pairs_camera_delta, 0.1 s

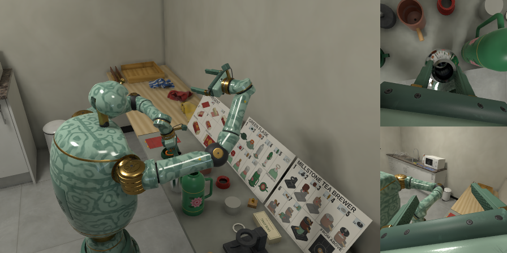R 47 -201 1339, -81 -25 54, 53 -72 46, 110. L -62 145 1558, 33 80 50, 3 52 -86, 43. Base. Camera 1908, 1 -86 -51

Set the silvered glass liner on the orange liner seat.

R: position x=-1 y=+7 z=-1 rotation rx=-1.5 ry=+2.2 rz=-0.7 | L: position x=+0 y=-11 z=-6 rotation rx=+0.0 ry=-0.2 rz=-0.1 grip=-9 | base forward=+0 left=+0 turn_left=+0.0
